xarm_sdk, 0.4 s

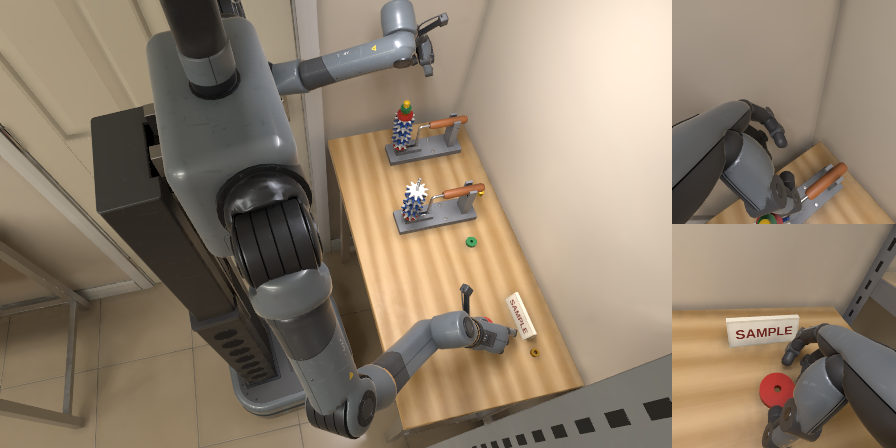R 508 -288 14, 22 37 -90, 78 -62 -6, 33, tips 17 13 111, 27 80 112, 6 44 75, -13 40 67. L 566 314 299, 35 -35 -87, -33 -92 23, 17, tips 17 -23 108, 26 -69 109, 6 -44 75, -13 -40 66. Base. Camera 72 -495 1129, 13 47 -87, 95 -30 -2
right.set_servo_cartesian([507.6, -287.5, 14.1, -176.0, -25.2, 49.6])
right.set_gripper_position(289)
right.move_thumb(17.3, 12.7, 110.6)
right.move_index(26.9, 79.8, 111.8)
right.move_middle(5.6, 43.8, 75.2)
right.move_ring(-13.1, 40.5, 67.0)
left.set_servo_cartesian([566.2, 314.4, 299.5, 165.2, -25.9, -13.3])
left.set_gripper_position(146)
left.move_thumb(17.5, -23.3, 107.6)
left.move_index(26.0, -68.9, 108.8)
left.move_middle(5.6, -43.8, 75.0)
left.move_ring(-13.1, -40.1, 66.2)
base.move(0.0, 0.0, 0.0)

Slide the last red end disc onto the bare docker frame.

right.set_servo_cartesian([508.1, -286.0, -2.1, -176.0, -25.2, 49.5])
right.set_gripper_position(243)
right.move_thumb(17.3, 16.7, 107.6)
right.move_index(26.9, 74.8, 108.7)
right.move_middle(5.6, 43.8, 75.7)
right.move_ring(-13.1, 40.2, 67.5)
left.set_servo_cartesian([566.3, 314.7, 299.5, 165.1, -25.9, -13.3])
left.set_gripper_position(147)
left.move_thumb(17.3, -23.0, 107.6)
left.move_index(26.5, -69.0, 108.8)
left.move_middle(5.6, -43.8, 75.1)
left.move_ring(-13.3, -40.1, 66.3)
base.move(-0.1, 0.0, 0.0)
